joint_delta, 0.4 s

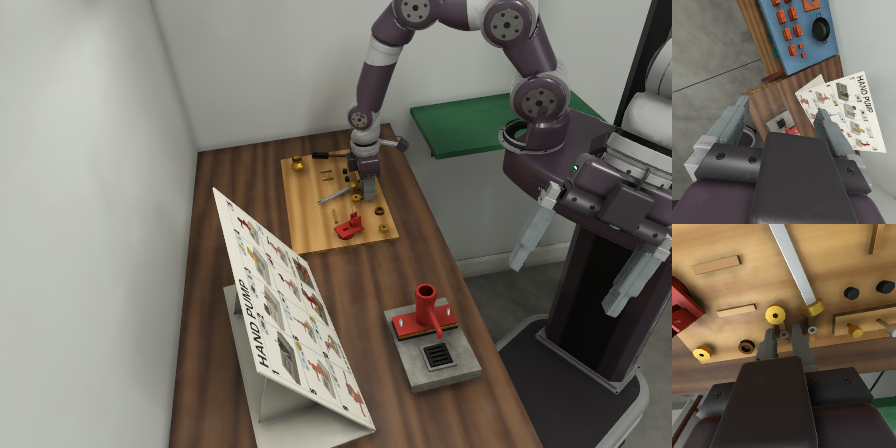R joints 57 29 41 92 0 19 -27, 255 -490 31, 0 0 -100, -50 -86 0, 24. L joints -6 11 -5 103 0 41 36, 518 140 402, 51 -5 -86, 42 -86 29, 94. Torso joints 693. Base. Camera 909 292 815, -43 -62 -66, -77 63 -8

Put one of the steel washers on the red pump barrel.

R500506502496500496500500 B500500500
